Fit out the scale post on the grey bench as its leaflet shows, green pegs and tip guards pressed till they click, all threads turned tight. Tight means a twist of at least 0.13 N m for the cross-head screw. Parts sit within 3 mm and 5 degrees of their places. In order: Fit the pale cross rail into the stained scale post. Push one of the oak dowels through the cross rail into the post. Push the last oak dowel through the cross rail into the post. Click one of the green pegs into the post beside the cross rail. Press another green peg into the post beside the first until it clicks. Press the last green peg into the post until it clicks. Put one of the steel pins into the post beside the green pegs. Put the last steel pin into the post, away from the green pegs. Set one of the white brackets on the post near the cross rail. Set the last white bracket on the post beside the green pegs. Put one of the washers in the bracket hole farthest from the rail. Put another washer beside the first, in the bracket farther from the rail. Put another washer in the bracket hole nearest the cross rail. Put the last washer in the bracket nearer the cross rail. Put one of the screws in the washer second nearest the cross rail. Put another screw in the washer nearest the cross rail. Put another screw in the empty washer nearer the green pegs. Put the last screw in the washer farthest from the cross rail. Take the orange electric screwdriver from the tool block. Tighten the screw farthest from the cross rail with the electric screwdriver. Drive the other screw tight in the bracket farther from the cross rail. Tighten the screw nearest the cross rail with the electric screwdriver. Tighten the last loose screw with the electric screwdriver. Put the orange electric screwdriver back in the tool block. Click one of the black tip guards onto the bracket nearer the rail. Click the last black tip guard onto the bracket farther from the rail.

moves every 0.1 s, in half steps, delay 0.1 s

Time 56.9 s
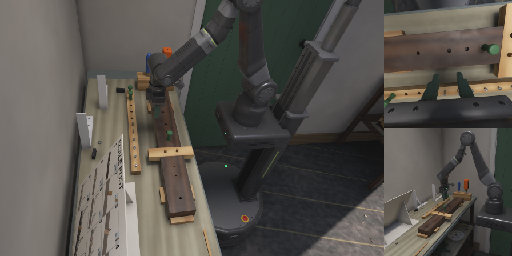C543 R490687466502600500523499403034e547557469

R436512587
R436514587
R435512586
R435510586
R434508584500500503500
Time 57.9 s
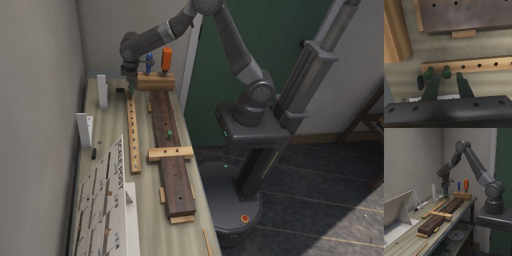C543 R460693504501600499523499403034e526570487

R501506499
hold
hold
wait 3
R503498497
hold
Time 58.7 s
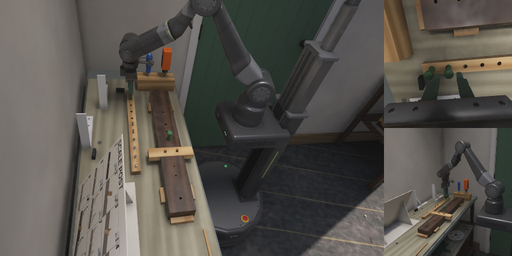C543 R459694504500600500523500403034e525572488

hold
hold
R504510499
R504522499501500501500
R503526497
R501518499
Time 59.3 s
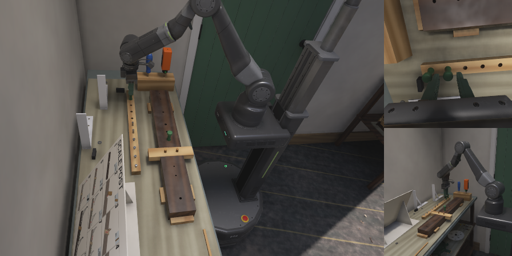C543 R460697504500600500523500403034e523573487

R503510500
hold
hold
R501498499500500500466
hold
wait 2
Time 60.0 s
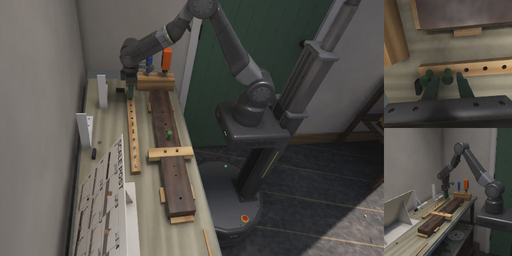C543 R460699504500600500523500403034e522574487

hold
hold
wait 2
R503482500
R504466496
R519456482
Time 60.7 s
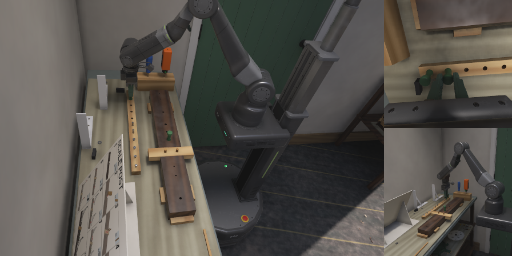C543 R460698504500600500523500403020e523573487

R535458464
R554464441
R567472426
R575480419
R578488419
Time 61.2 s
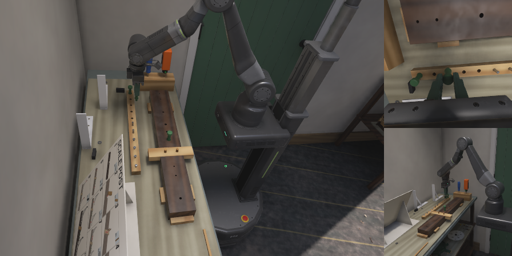C543 R472688490500600501523501403020e537561479

R578492419
R576494418
R576496418
R576496418
R576496418
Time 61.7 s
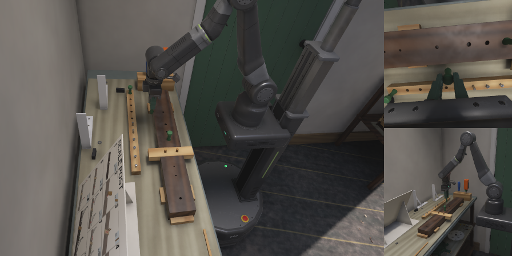C543 R492686468500600501523501403020e551555469

R575496422
R560498435
R544502453
R522508477
R507510493
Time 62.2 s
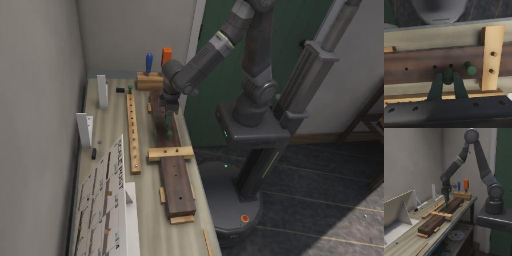C543 R507686452500600501523501403020e560552464

R500508500
hold
hold
hold
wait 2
R501498504
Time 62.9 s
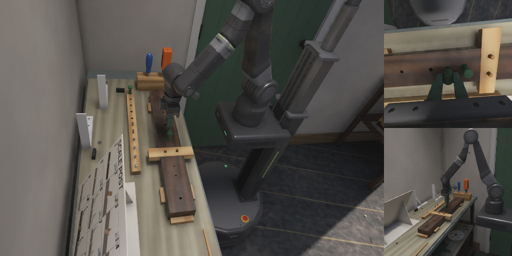C543 R508688451500600500523500403020e559553463

hold
hold
R500500500
hold
hold
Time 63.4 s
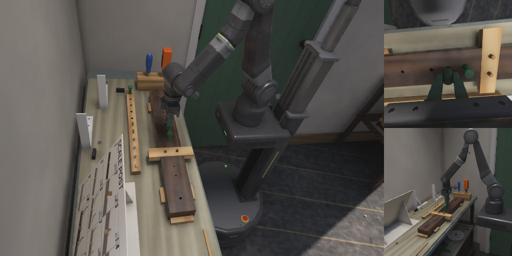C543 R508688451500600500523500403020e559553463

R501502501
R503506500
R503508500
R501508501
R501508501
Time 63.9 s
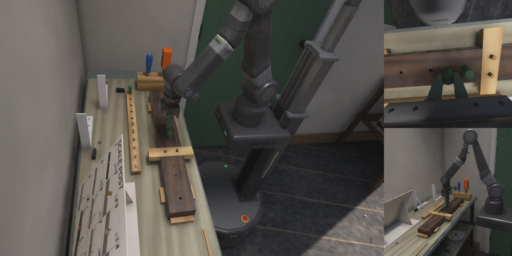C543 R508689451500600500523500403020e558553462

R501508501
R501506501
hold
hold
R501510501
R501518501
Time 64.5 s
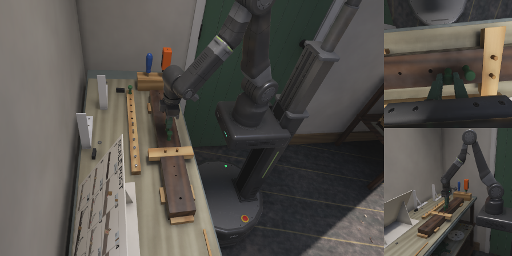C543 R508691451500600500523500403020e556554461

R501520501
R501520501
hold
hold
R501510501
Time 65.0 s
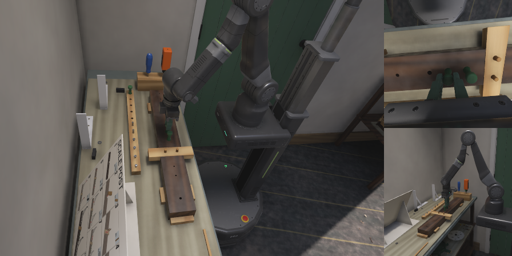C543 R508693451500600500523500403020e555555460

hold
hold
R501506501
R501502501
R501500501
R501496501
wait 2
R501498501500500500514
R501500501
hold
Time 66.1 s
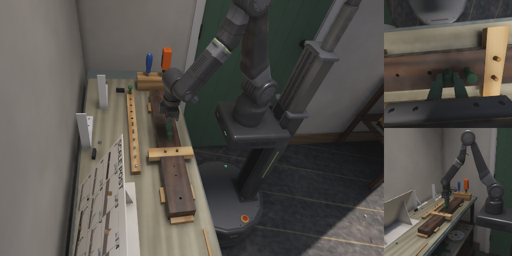C543 R508693451500600500523500403020e555555460

hold
hold
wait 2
R503482500
R500466503
R488464519
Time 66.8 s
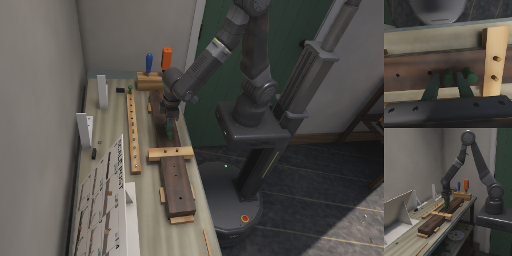C543 R508692451500600500523500403034e556555461

R475474540
R457486562
R442496579
R436504587
R435508588
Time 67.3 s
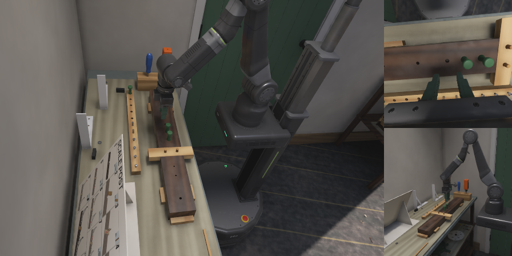C543 R499686463500600500523500403034e554554469

R435512588
R435514588
R434514587
R434514584
R434512584
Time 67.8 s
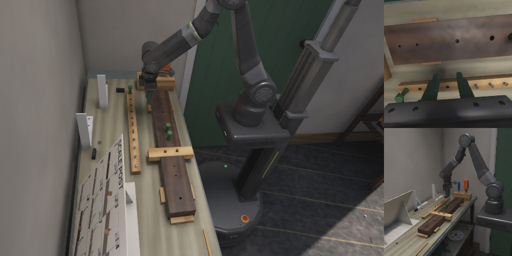C543 R481690487500600500523500403034e540560479

R432510583
R432506583501502501500
R435502580
R447500566
R463502546
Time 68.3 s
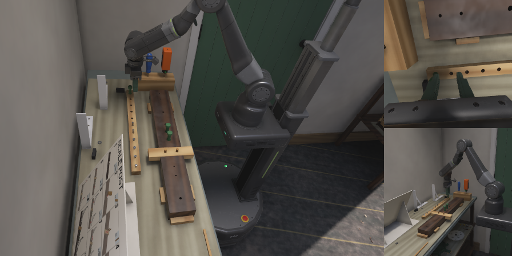C543 R462692509500600500522500402034e527570490

R482506522
R496510507
hold
hold
hold
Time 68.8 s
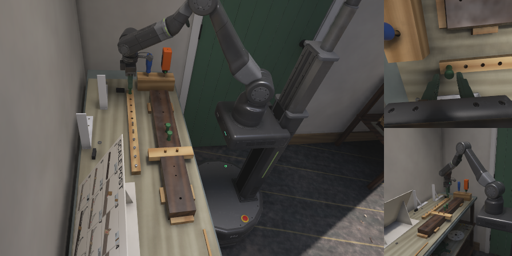C543 R457694516500600500522500402034e523574494

hold
hold
R503498497
hold
R503498497
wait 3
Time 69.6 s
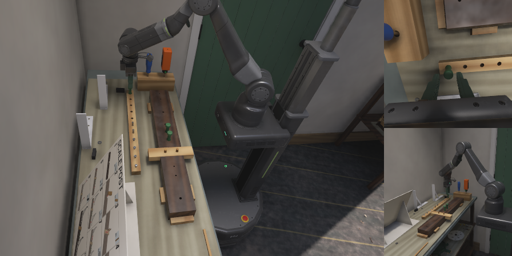C543 R457694515500600500522500402034e523573493

R501512499
R500522497
R500524497
R501518499
hold
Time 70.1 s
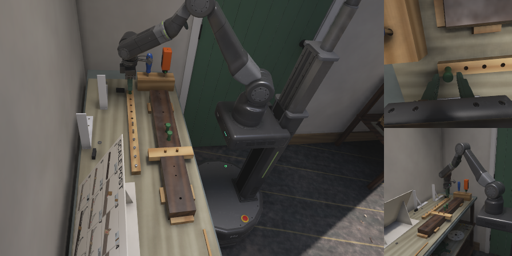C543 R457698515500600500522500402034e521575493

R503502500
hold
R503500500500500500466
hold
R501498499
hold
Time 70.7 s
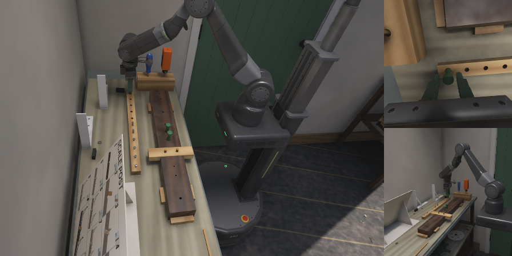C543 R457699515500600500522500402023e520576494

hold
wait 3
R501482499
R504466496
R519456482
R537458463
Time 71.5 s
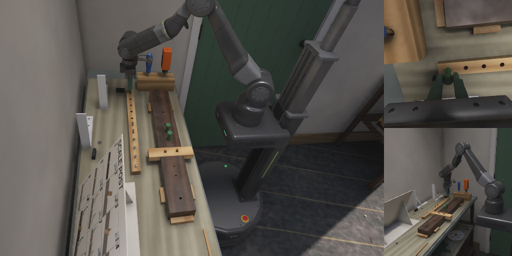C543 R457695515500600500522500402020e524572493

R554464441
R567474426
R575482419
R578486416
R578490416
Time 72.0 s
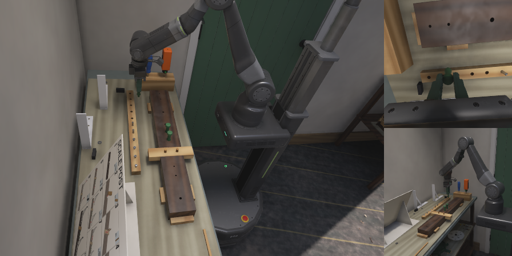C543 R471688499500600501522501402020e535563485

R576494418
R576496418
R576496418
R576494418
R573496420
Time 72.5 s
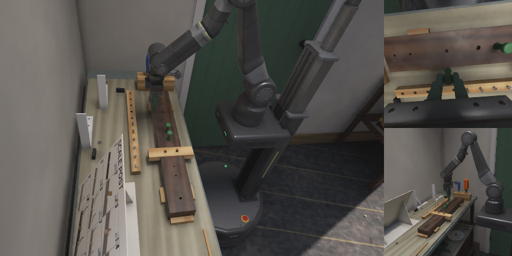C543 R491686477500600501522501402020e549555474

R560498435
R542502455
R522508477
R509512492
hold
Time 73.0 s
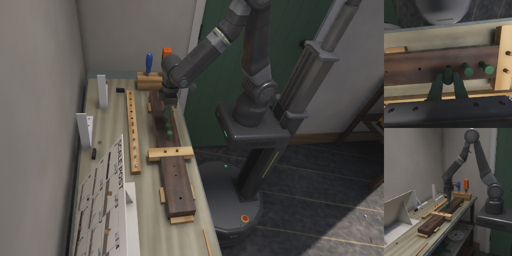C543 R505687462500600501522501402020e557552468

hold
hold
hold
hold
R500500503
hold
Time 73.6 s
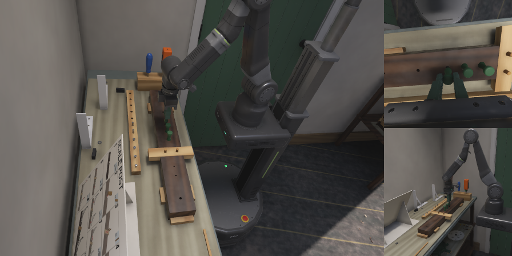C543 R505688462500600500522500402020e557553468

hold
hold
R503502503500500503500
R504504502
R503504500
R501504501
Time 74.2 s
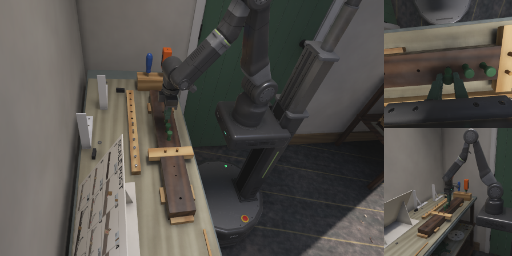C543 R505689462499600500522500402020e556553467

R501504501
R501506501
R503506500
R501508501
hold
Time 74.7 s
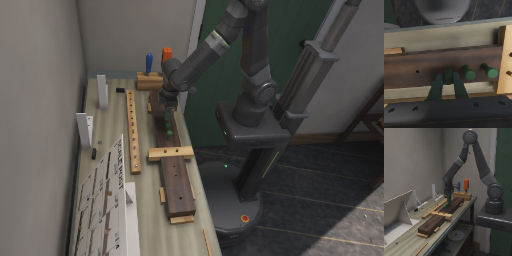C543 R505690462499600500522500402020e555553467

hold
hold
R501508501
R501516501
R501520501
R501518501
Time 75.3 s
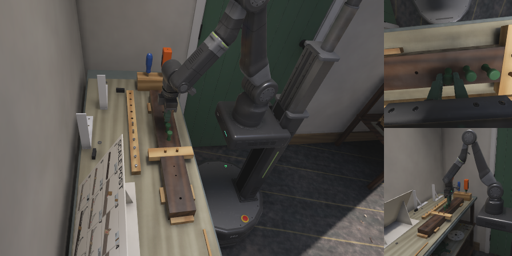C543 R505692462499600500522500402020e554554466

R503518500
hold
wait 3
R501506501
R501502501
R501498501
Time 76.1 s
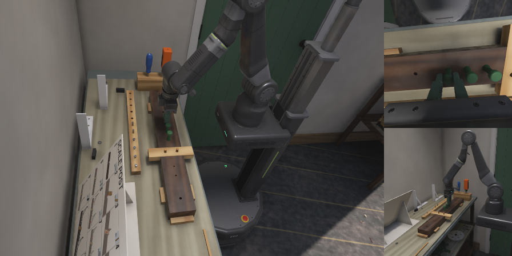C543 R505693462499600500522500402020e553555466

R501496501
hold
hold
R501496501500500500514
R501498501
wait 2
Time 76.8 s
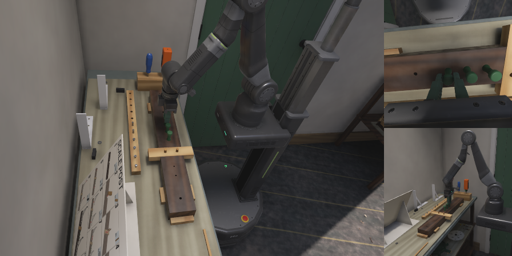C543 R505693462499600500522500402034e553555466

hold
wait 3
R503482500
R500466500
R487466501
R467476500500500500490
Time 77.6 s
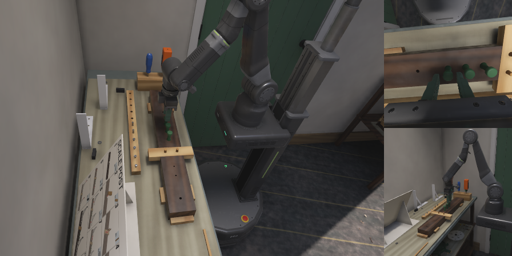C543 R504688462499600500522500402034e556553468

R441490498
R424502498
R415516494
R414524496
R417532496500498500500
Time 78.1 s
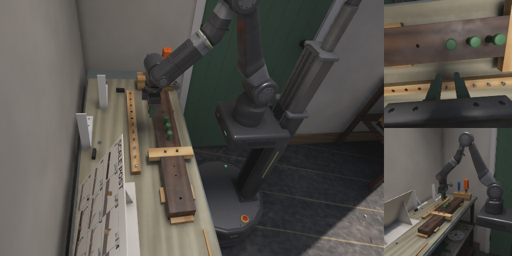C543 R486689461500600500522500402024e547557467

R421536497
R438536498
R459534500
R482526501
R496516501
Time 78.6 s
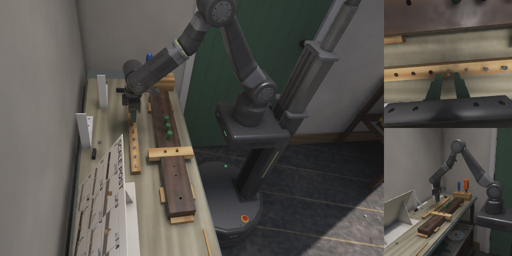C543 R470698461500600500523500403024e531569464

R500506500
hold
hold
R503498500
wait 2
R503508500
R504516499
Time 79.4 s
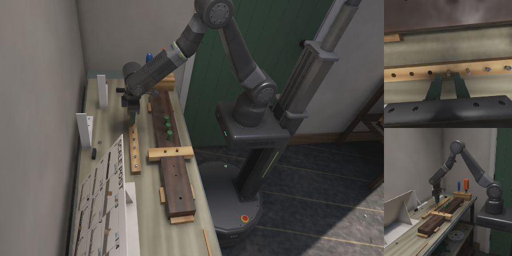C543 R469700461499600500523500403024e529571463

R504518499
R503514500
hold
R501502501
R501500501500502500476
